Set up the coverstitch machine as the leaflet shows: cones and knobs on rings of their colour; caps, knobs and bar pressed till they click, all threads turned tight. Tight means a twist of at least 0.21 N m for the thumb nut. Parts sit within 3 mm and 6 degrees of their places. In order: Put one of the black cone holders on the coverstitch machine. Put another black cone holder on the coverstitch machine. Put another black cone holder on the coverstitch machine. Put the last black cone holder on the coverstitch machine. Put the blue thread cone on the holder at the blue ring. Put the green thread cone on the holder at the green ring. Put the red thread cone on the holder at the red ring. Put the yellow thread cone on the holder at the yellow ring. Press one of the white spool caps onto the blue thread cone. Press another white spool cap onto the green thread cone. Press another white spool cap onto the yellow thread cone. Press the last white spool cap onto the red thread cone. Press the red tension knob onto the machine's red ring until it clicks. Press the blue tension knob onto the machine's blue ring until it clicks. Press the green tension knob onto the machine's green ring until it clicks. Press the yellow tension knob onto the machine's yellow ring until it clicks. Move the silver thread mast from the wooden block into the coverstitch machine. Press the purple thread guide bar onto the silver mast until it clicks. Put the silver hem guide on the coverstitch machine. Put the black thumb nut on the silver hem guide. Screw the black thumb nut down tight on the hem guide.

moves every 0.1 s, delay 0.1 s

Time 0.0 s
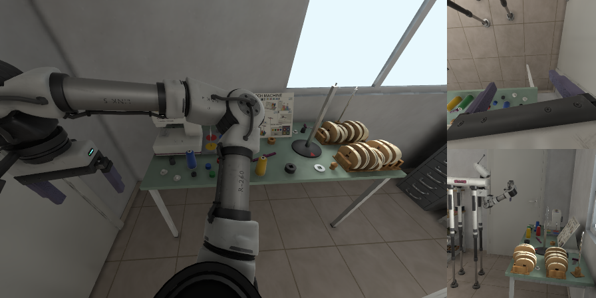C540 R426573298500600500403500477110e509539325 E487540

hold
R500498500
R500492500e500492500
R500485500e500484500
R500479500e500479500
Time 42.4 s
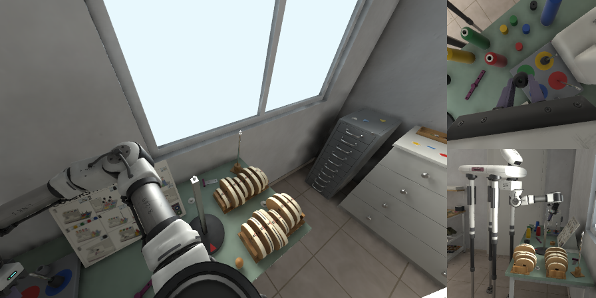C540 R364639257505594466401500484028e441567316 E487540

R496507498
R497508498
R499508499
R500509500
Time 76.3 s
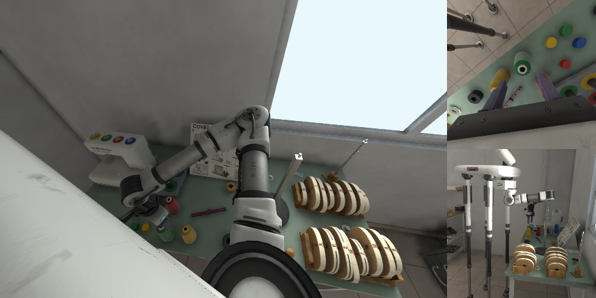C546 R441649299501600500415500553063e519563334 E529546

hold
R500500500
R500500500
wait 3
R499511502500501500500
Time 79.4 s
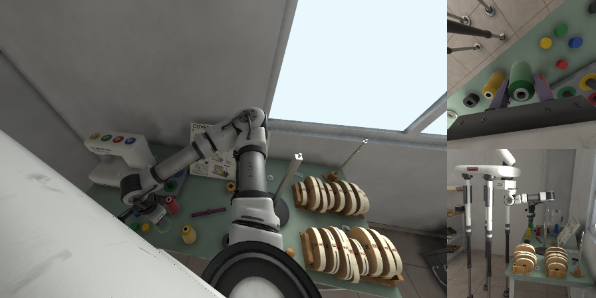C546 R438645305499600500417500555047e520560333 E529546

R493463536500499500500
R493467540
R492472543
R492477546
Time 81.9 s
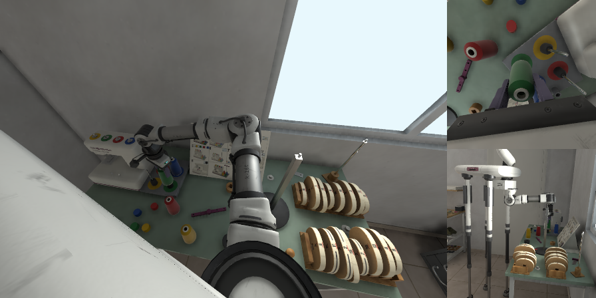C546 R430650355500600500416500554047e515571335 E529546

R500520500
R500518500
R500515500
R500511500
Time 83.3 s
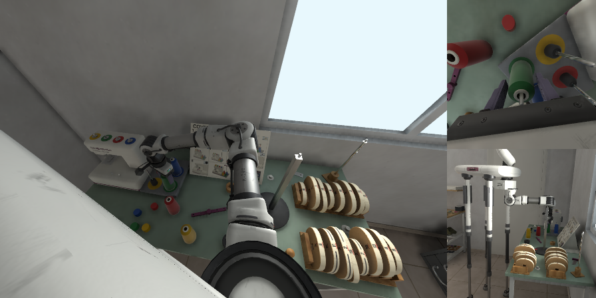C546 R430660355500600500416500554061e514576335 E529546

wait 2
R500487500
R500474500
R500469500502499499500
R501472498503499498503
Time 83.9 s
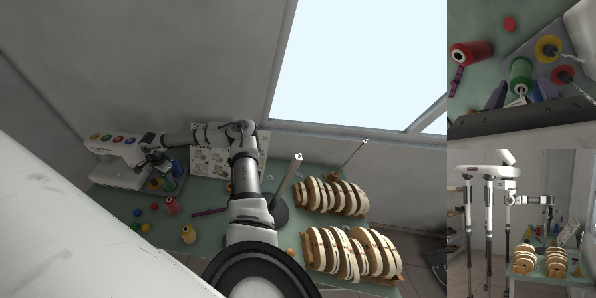C546 R430652355500600500416500554061e515571335 E529546

R505481490505498496500
R509490478508495495500
R513496464508493495500
R516500455506492496500
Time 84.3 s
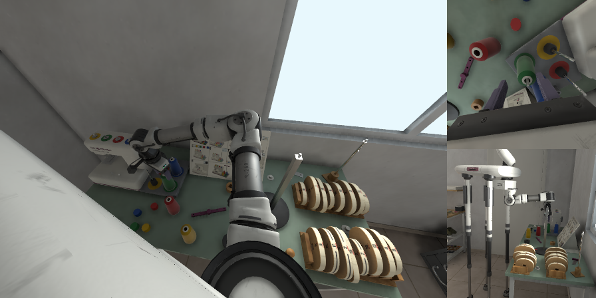C546 R432645350505600508414500550063e516565334 E529546

R517505454505494497500
R516509459503497498500
R511509471502499499500
R507508483
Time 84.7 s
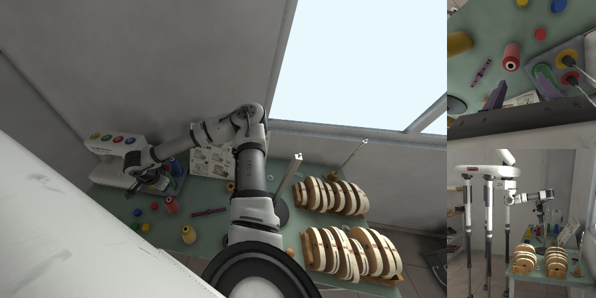C546 R439647331508598517410500543064e518560333 E529546

R503505492
R501502497
R500501499
hold
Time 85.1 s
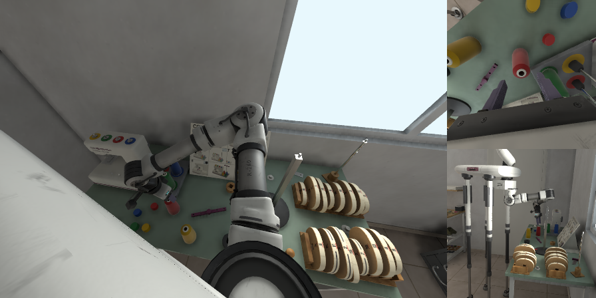C546 R440649326508598518409500543064e518560333 E529546

R500500500
hold
hold
R500511501
R499523502
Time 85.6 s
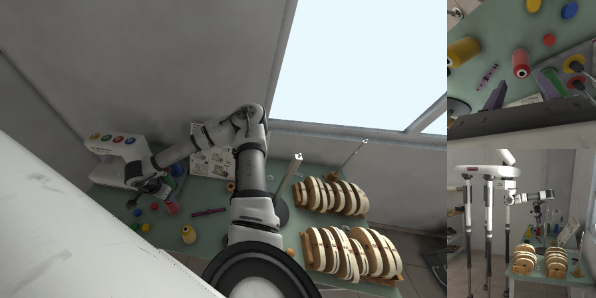C546 R441651326508598518409500543064e517561334 E529546

R499531501
R499534500
R500528500
R500519500
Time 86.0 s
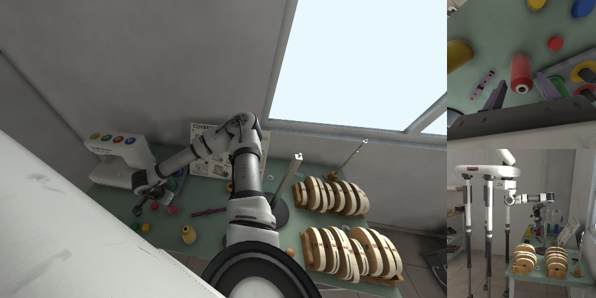C546 R440665327509598518409500543064e515569335 E529546

R500509500
hold
R500500500
R500500500500500500476
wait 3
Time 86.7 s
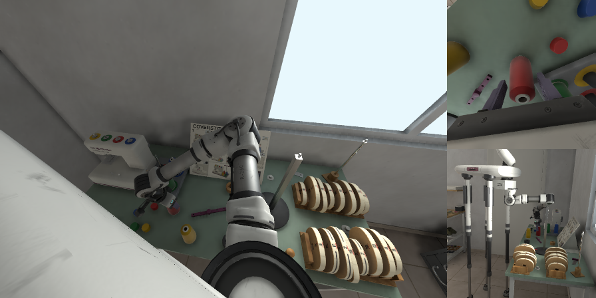C546 R440667327509598518409500542064e514571335 E529546

hold
hold
hold
R500500500500500500493
R500500500500500500504
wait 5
R500488500
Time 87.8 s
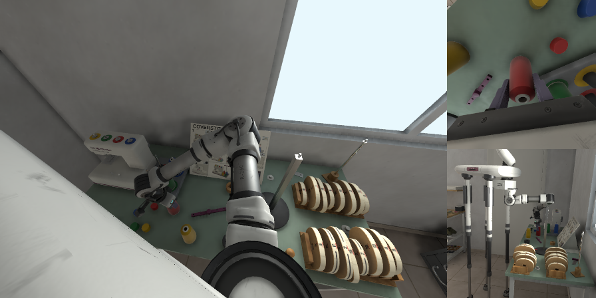C546 R440667327509598518409500542046e514571335 E529546

R500477500500499500500
R499472502500498500500
R497471504500495500500
R492466508500490500500
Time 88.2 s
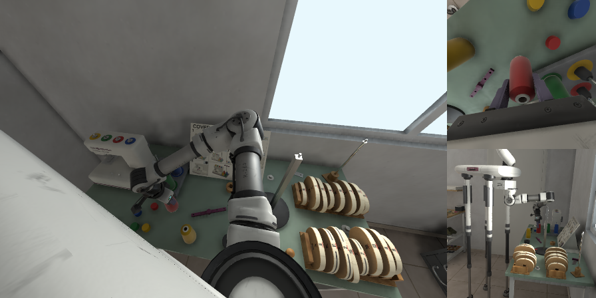C546 R440658327508598518408500540046e516566334 E529546

R488459513500486500500
R485456517500484500500
R483457521500483500500
R481460525500483500500
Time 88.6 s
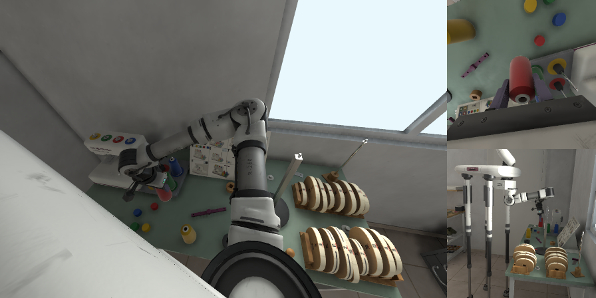C546 R433637334503598519401500516046e517555332 E529546

R480463530501484500500
R480468535501484500500
R480474539500483500500
R480482542500483500500
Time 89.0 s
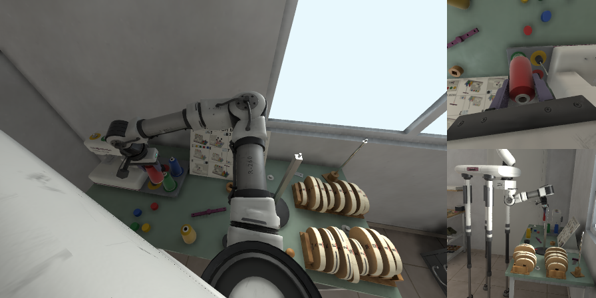C546 R425623349499598519400500491046e514552332 E529546

R480489545501483501500
R481496547501484501500
R483502548501484500500
R484507545501486500500
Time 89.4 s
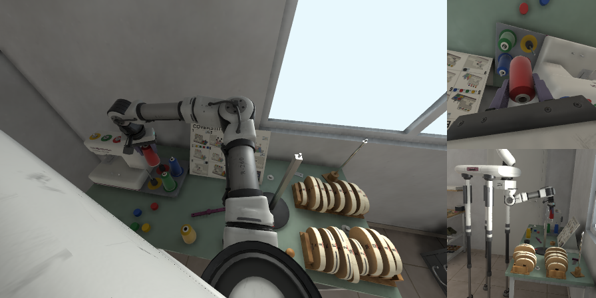C546 R417620369494598518406500467046e506557333 E529546

R486509539501488500500
R491510527501491500500
R495508516501495501500
R498505508501498501500
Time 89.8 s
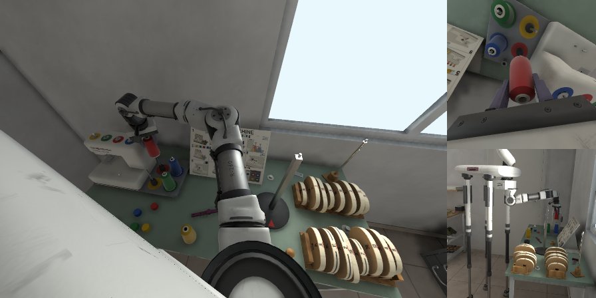C546 R413624381491598517411500455046e500563334 E529546

R499502503
hold
hold
hold
hold
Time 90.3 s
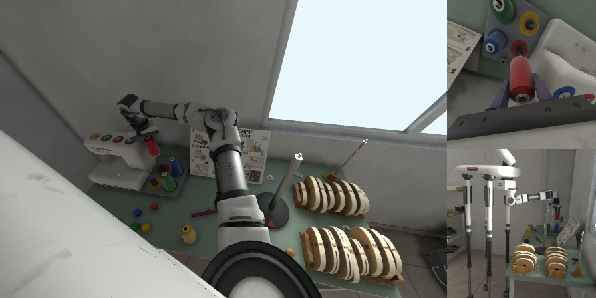C546 R412625382491598518411500454046e499563334 E529546

hold
R500512499500500499500
R499525499
R499535499
R500539500
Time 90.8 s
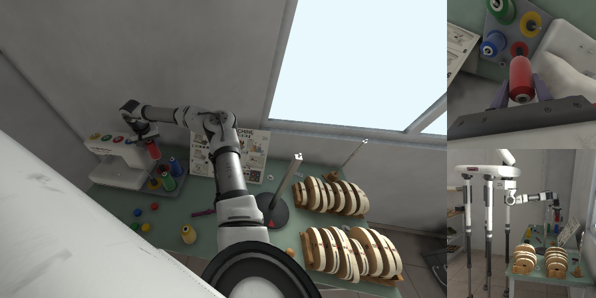C546 R412634382492598518411501454046e498568334 E529546

R500539499
R500535500
R500529500
R500524500
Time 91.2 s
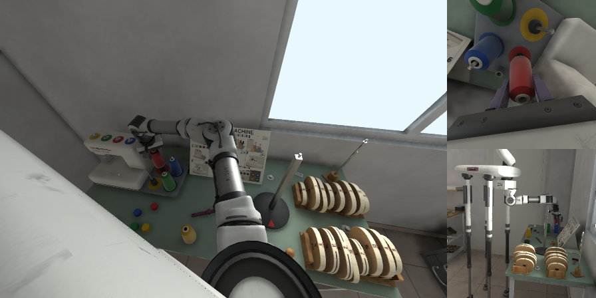C546 R412648382492598518411501454046e498574335 E529546

R500521499
R500519499
R500515500
R500510500
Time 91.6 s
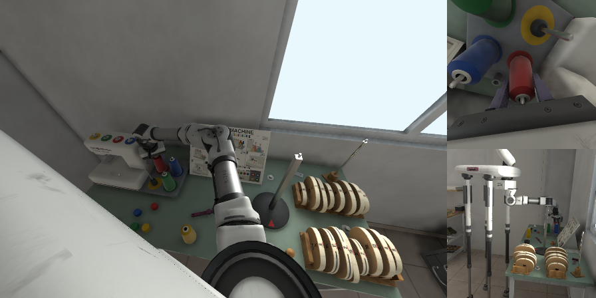C546 R412658382492598518411501454046e496580334 E529546

R500505500
hold
hold
R501501500500500500514
hold
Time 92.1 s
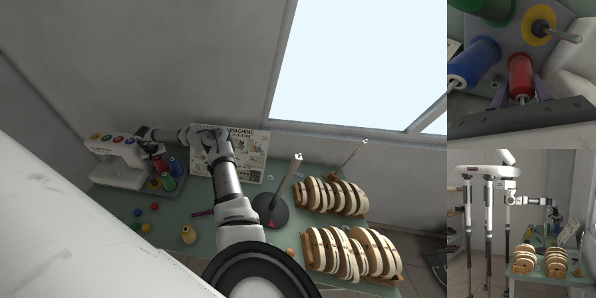C546 R412659382492598518411501454046e496581334 E529546

hold
hold
hold
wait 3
R499490500
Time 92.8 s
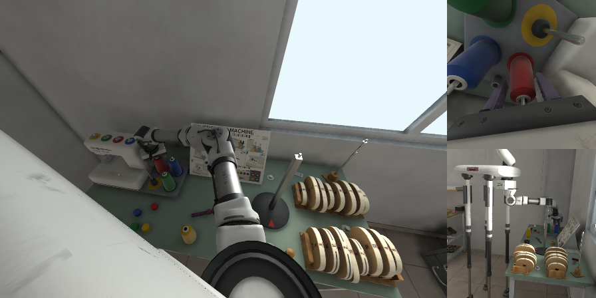C546 R412659382492598518411501454060e496581334 E529546

R500480499499499500500
R504478494499496499500
R509480486499494499500
R516478475497492499500
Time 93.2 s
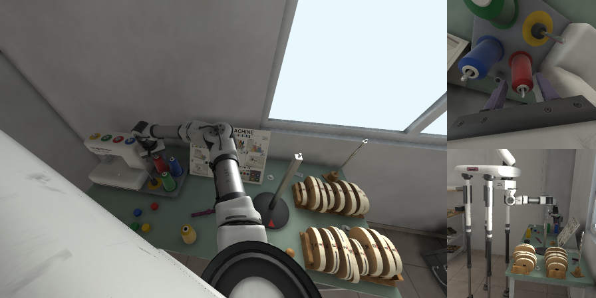C546 R414651379492598517414501450060e500575335 E529546

R523476466496490498500
R527476460495488496500
R528478456494488496504
R529483454494489495500
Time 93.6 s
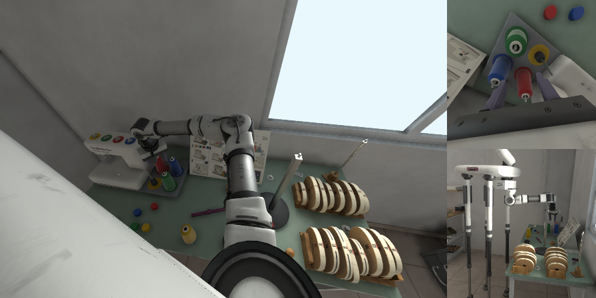C546 R425641362494599509423501436060e514567335 E529546

R530489452493489494500
R530496451492488492500
R530503450491489491500
R530507450490490489500
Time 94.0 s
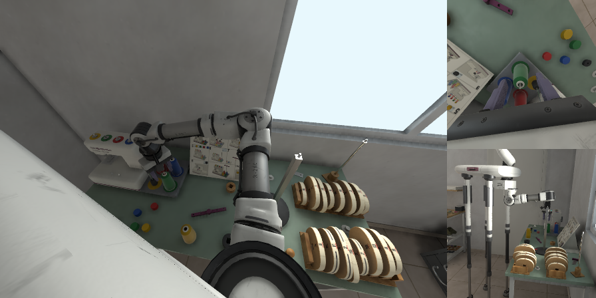C546 R437638341504600498435501424060e523563333 E529546

R530509450490490489500
R530510451492490490500
R529510451494489492500
R529510452496488493500
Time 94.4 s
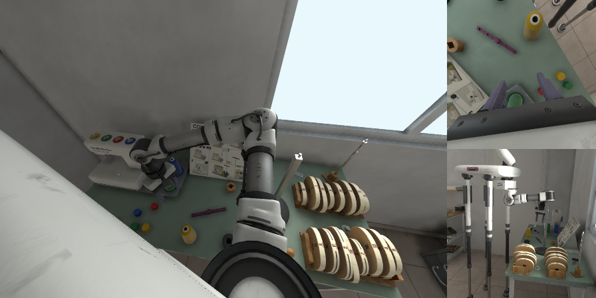C546 R450643320519598489448500415064e526563333 E529546

R528510453497488494500
R526510455497488496500
R524511460497488496500
R517509472498491497500
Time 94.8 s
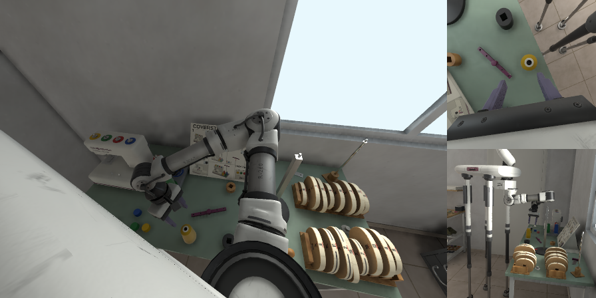C546 R462647301528595490464500407064e527564333 E529546

R509506484499494499500
R504504492499497499500
R502502497
R500500499500499500500
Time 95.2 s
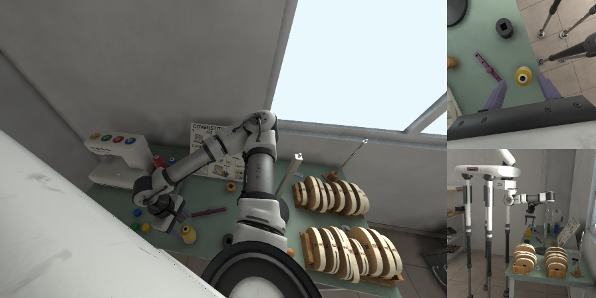C546 R464649296530595490470500405064e526565333 E529546

hold
R500500500500500500500
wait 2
R499512500
R498524501
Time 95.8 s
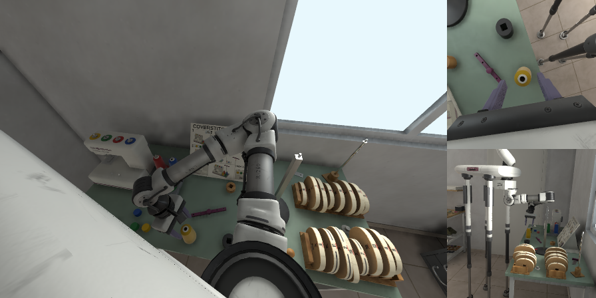C546 R464650296530595491470500405064e526566333 E529546

R499532501
R499535500
R500529499
R500520500
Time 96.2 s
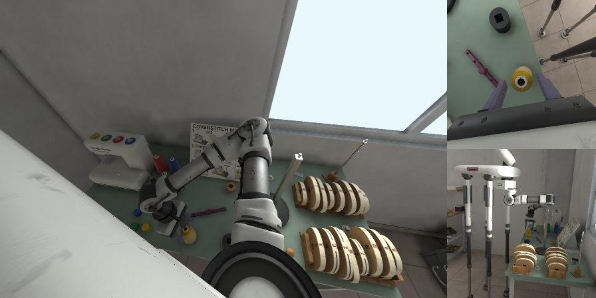C546 R464664296530595490470500405064e522575334 E529546

R500510500
hold
hold
R500499500500501500476
hold
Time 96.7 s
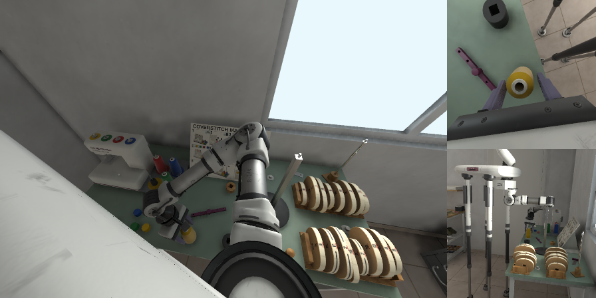C546 R464668296530595491470500405064e522576334 E529546

R500500500
hold
hold
hold
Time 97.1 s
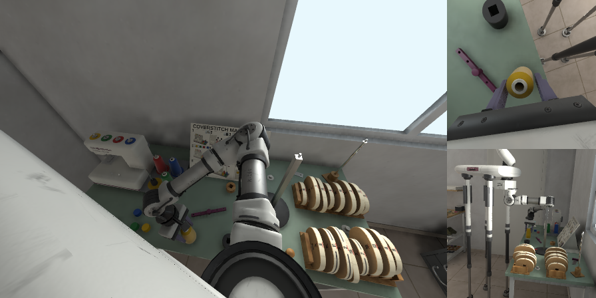C546 R464668296530595490469500405047e522576334 E529546

hold
R500500500500500500492
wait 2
R500488500
R499476501
R497474504500505500500
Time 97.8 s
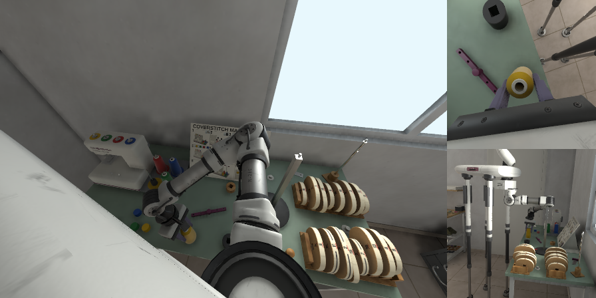C546 R464664296530595490469500405046e523573334 E529546

R494478507500511500500
R488480514500515500500
R483480521500517499500
R479479525500519499500
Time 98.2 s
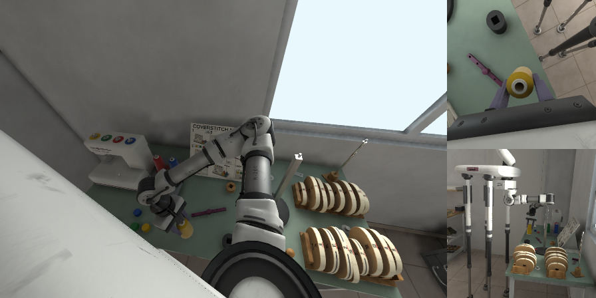C546 R460654301528595485453500412046e525569333 E529546

R477478527500519500500
R476478529500518500500
R475478530500518500500
R474478531500518500500
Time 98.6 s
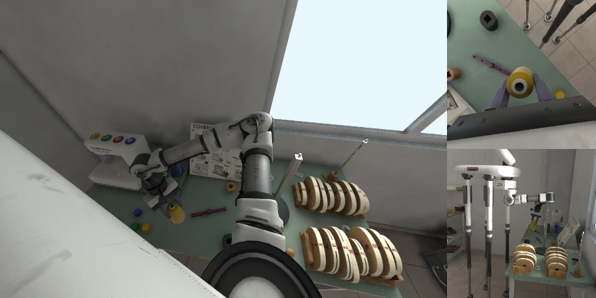C546 R450644313523595478430500428046e523566334 E529546

R473477532500518500500
R472478533500519500500
R471478534501519500500
R471479535501518500500
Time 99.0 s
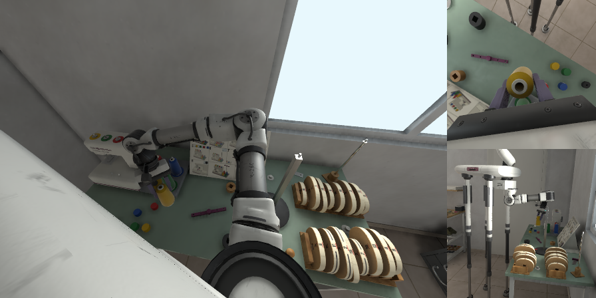C546 R438634327516595472413500451046e516564334 E529546

R470480535500518500500
R473484531500518500500
R477488526501518500500e482494499
R480491522501519500500
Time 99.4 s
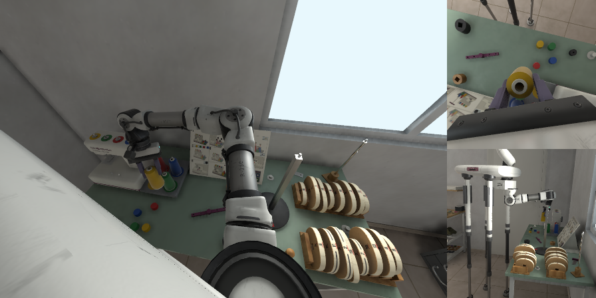C546 R426626341507595469403500477046e506562334 E529546

R482494519500519500500
R483496516500518500500
R484497515500518500500
R485497514500518500500
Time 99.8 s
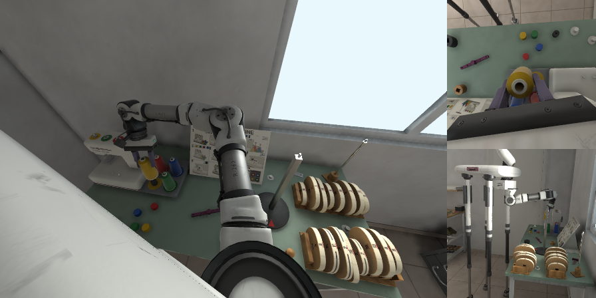C546 R418623349499595468400500505046e501562334 E529546

R486498514500518500500
R486499514501519500500
R487500512501519500500
R488501511500517500500
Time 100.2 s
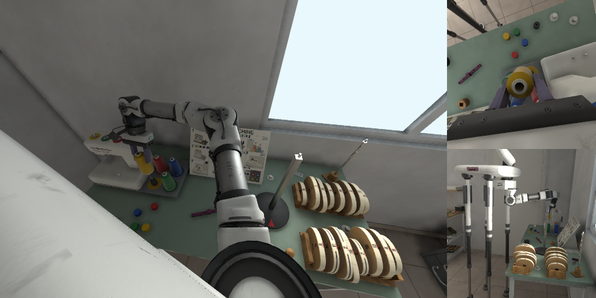C546 R412623355490595470405500533046e498562333 E529546

R490503509500516500500
R494504506500512500500
R497503503500508500500
R499502501
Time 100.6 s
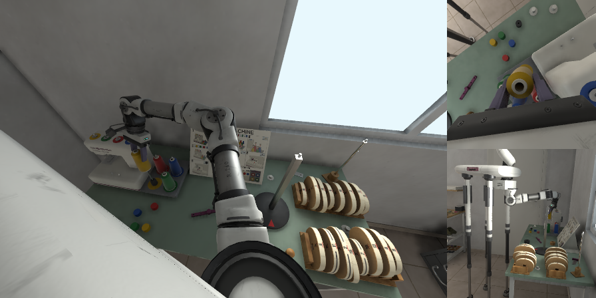C546 R408624359484595473414500552046e497563333 E529546

hold
hold
R500499500500501500500
hold
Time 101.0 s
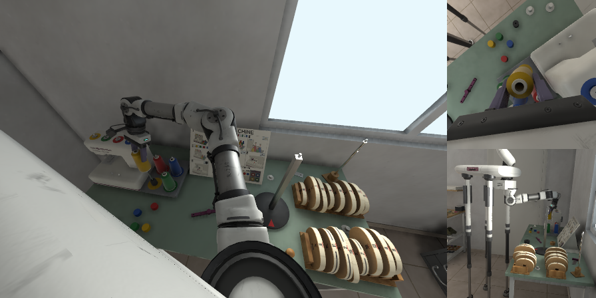C546 R408625359483595473415500553046e498563333 E529546

hold
R500500500
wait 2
R500512500501500501500
R500525500
